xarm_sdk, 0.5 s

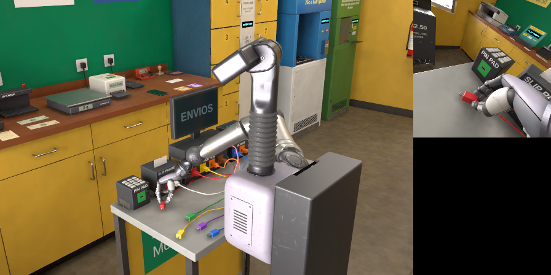R 532 -94 875, -14 33 -93, 93 38 0, 7, tips 12 28 104, 21 48 106, 5 48 105, -8 34 54. Base. Camera -466 741 1617, 64 -68 -36, -73 -68 -1
arm.set_servo_cartesian([532.1, -94.0, 874.8, -179.8, -20.9, 112.1])
arm.set_gripper_position(75)
arm.move_thumb(11.9, 28.2, 104.2)
arm.move_index(20.9, 48.1, 106.3)
arm.move_middle(5.1, 47.6, 105.0)
arm.move_ring(-8.1, 33.8, 53.5)
base.move(0.0, 0.0, 0.0)

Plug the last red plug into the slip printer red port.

arm.set_servo_cartesian([531.5, -93.6, 907.5, -179.8, -20.9, 112.1])
arm.set_gripper_position(0)
arm.move_thumb(14.4, 47.1, 97.0)
arm.move_index(18.1, 37.1, 102.1)
arm.move_middle(4.4, 40.1, 101.3)
arm.move_ring(-8.1, 33.8, 49.8)
base.move(-0.1, 0.0, 0.0)
